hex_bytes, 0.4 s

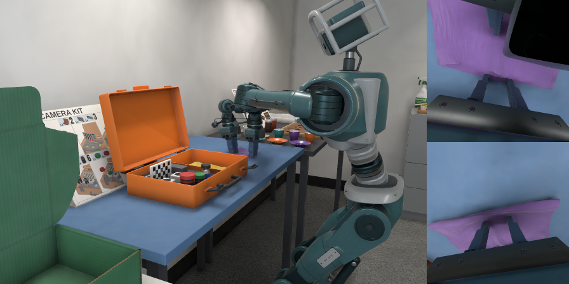R 98 401 1648, 18 98 -8, 44 -1 90, 40. L 181 401 1604, -1 100 0, 44 0 90, 40. Base. Camera 417, 0 21 98, 100 -1 0

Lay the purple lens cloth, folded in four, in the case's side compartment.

800800800800800800A2E8007FA82F800800800A2F800800800
